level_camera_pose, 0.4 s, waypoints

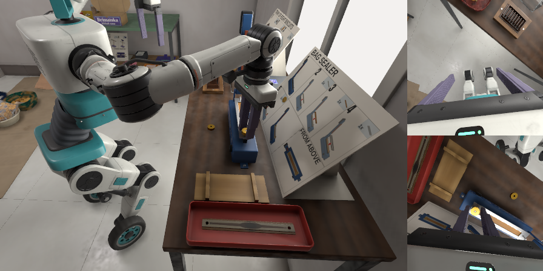R 132 407 487, 0 100 0, -34 0 94, 34. L -223 294 977, 0 100 0, 67 0 -74, 128. Base. Camera 504, 1 66 75, 100 -1 0
R533602372500600500466500594034 L444574494500600500567500426128 B500500500

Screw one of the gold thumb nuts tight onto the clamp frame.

R533602372500600500484500599015
